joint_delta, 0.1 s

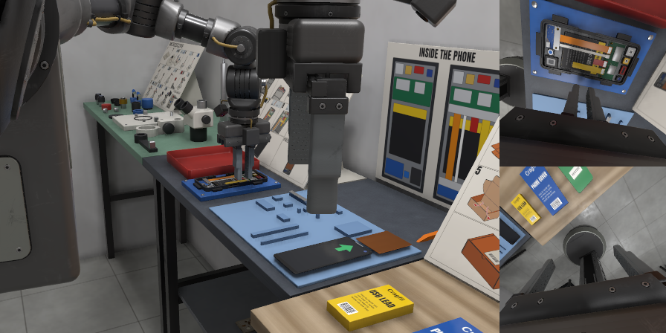R joints 162 5 -146 144 -16 23 -137, 318 -161 1061, 0 0 -100, -31 -95 0, 110. L joints 94 59 -112 88 -72 3 36, 498 499 831, -1 0 -100, 99 12 0, 15. Torso joints 698. Base. Camera 136 -508 1188, 34 89 -30, 94 -35 1

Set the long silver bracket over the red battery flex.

R499501499501500498499500 L491421504444503517525501 B500500500
